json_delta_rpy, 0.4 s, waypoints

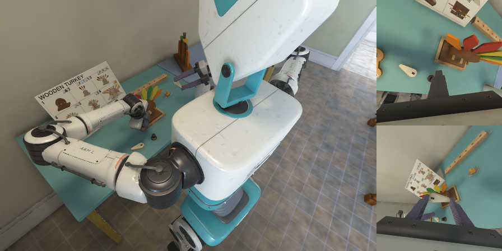R 506 -207 220, 58 63 -52, -18 -52 -84, 67. L 476 40 92, 26 -30 -92, 55 -73 40, 0. Base. Camera -101 334 820, 45 -48 -75, -66 -74 7

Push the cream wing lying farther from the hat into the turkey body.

{"right": {"position": {"x": -0.8, "y": 18.6, "z": -31.3}, "rotation": {"roll": -0.9, "pitch": -12.0, "yaw": 2.0}, "grip": 0.45}, "left": {"position": {"x": 35.5, "y": -9.8, "z": -28.6}, "rotation": {"roll": -5.8, "pitch": -3.0, "yaw": 1.2}}}
